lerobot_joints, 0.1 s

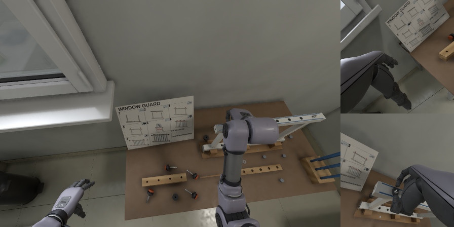R joints 13 -3 125 -12 -102 8, 471 -287 342, 0 0 -100, 97 -25 0, 13, tips 16 26 109, 22 64 110, 5 44 68, -12 41 60, -27 39 54. L joints -47 39 138 8 -50 30, 271 336 208, 0 0 -100, -100 9 0, 96, tips 15 12 123, 26 -105 124, 5 -106 125, -16 -106 122, -40 -102 103. Torso joints 546. Base. Head -6 60. Camera 226 -7 923, 50 -6 -87, -11 -99 0
{"right_j1.pos": 13.1, "right_j2.pos": -3.0, "right_j3.pos": 125.4, "right_j4.pos": -11.9, "right_j5.pos": -101.8, "right_j6.pos": 7.9, "right_grip.pos": 13, "right_thumb_x.pos": 15.5, "right_thumb_y.pos": 26.0, "right_thumb_z.pos": 108.7, "right_index_x.pos": 22.4, "right_index_y.pos": 63.7, "right_index_z.pos": 109.7, "right_middle_x.pos": 5.0, "right_middle_y.pos": 43.7, "right_middle_z.pos": 67.7, "right_ring_x.pos": -11.5, "right_ring_y.pos": 41.1, "right_ring_z.pos": 59.9, "right_little_x.pos": -27.3, "right_little_y.pos": 38.6, "right_little_z.pos": 54.3, "left_j1.pos": -47.3, "left_j2.pos": 38.7, "left_j3.pos": 137.5, "left_j4.pos": 7.6, "left_j5.pos": -50.3, "left_j6.pos": 29.9, "left_grip.pos": 100, "left_thumb_x.pos": 15.0, "left_thumb_y.pos": 12.0, "left_thumb_z.pos": 123.1, "left_index_x.pos": 25.9, "left_index_y.pos": -105.4, "left_index_z.pos": 124.4, "left_middle_x.pos": 5.0, "left_middle_y.pos": -106.2, "left_middle_z.pos": 125.3, "left_ring_x.pos": -16.1, "left_ring_y.pos": -106.3, "left_ring_z.pos": 121.7, "left_little_x.pos": -39.7, "left_little_y.pos": -102.0, "left_little_z.pos": 103.2, "t1.pos": 546.1, "forward.pos": 0.0, "left.pos": 0.0, "turn_left.pos": 0.0, "pan.pos": -6.4, "tilt.pos": 59.9}

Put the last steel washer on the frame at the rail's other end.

{"right_j1.pos": 13.1, "right_j2.pos": -3.0, "right_j3.pos": 125.4, "right_j4.pos": -11.9, "right_j5.pos": -101.9, "right_j6.pos": 7.8, "right_grip.pos": 18, "right_thumb_x.pos": 15.3, "right_thumb_y.pos": 23.7, "right_thumb_z.pos": 108.7, "right_index_x.pos": 23.1, "right_index_y.pos": 68.6, "right_index_z.pos": 109.7, "right_middle_x.pos": 5.0, "right_middle_y.pos": 43.7, "right_middle_z.pos": 73.7, "right_ring_x.pos": -11.5, "right_ring_y.pos": 40.1, "right_ring_z.pos": 64.9, "right_little_x.pos": -27.5, "right_little_y.pos": 38.2, "right_little_z.pos": 57.5, "left_j1.pos": -47.4, "left_j2.pos": 38.7, "left_j3.pos": 137.5, "left_j4.pos": 7.6, "left_j5.pos": -50.3, "left_j6.pos": 29.9, "left_grip.pos": 100, "left_thumb_x.pos": 15.0, "left_thumb_y.pos": 12.0, "left_thumb_z.pos": 123.1, "left_index_x.pos": 25.9, "left_index_y.pos": -105.4, "left_index_z.pos": 124.4, "left_middle_x.pos": 5.0, "left_middle_y.pos": -106.2, "left_middle_z.pos": 125.3, "left_ring_x.pos": -16.1, "left_ring_y.pos": -106.3, "left_ring_z.pos": 121.7, "left_little_x.pos": -39.7, "left_little_y.pos": -102.0, "left_little_z.pos": 103.2, "t1.pos": 546.1, "forward.pos": -0.2, "left.pos": 0.0, "turn_left.pos": 0.0, "pan.pos": -6.4, "tilt.pos": 59.9}
